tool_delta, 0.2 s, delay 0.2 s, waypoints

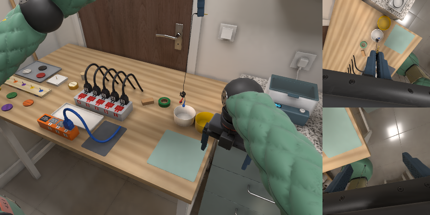R 180 507 374, 0 100 0, 84 0 -54, 110. L 127 226 718, 10 99 5, -18 7 -98, 5. Camera 720, 0 66 75, 100 0 0

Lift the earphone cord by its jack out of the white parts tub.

R500500500500500500500 L504531448501500500495
